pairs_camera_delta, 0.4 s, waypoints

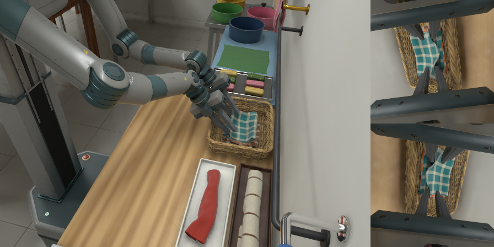R 172 23 1096, 64 64 42, 74 -36 -57, 19. L 198 -47 1173, 61 71 34, -74 36 57, 19. Base. Camera 1616, 3 -74 -67

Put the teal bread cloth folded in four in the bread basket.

R: position x=-3 y=-8 z=-6 rotation rx=-0.5 ry=-0.1 rz=+0.1 grip=+1 | L: position x=-3 y=-8 z=-6 grip=+1 | base forward=+0 left=+0 turn_left=+0.0
